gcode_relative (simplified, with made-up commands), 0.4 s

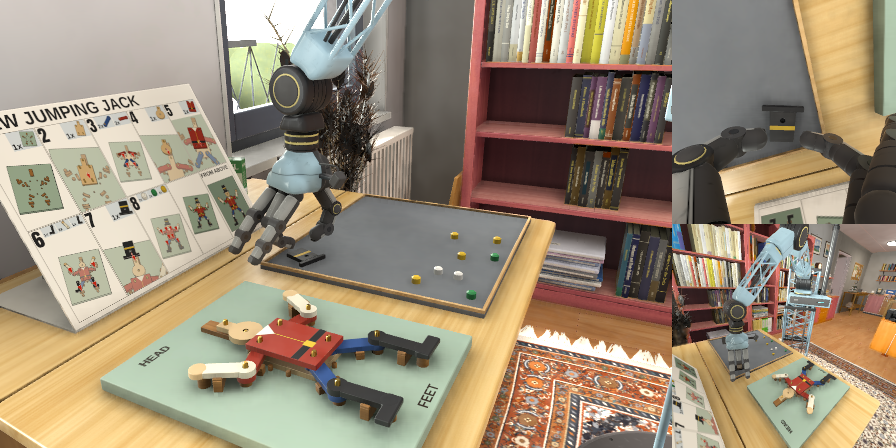R 743 -322 42, 3 1 -100, 90 44 3, 38, tips 0 -32 158, 30 125 157, 0 29 160, -30 124 157. Base. Camera 931 579 421, -25 -90 -35, -96 28 -1

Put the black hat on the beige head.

G91 G1 X0.1 Y0.1 Z-13.0
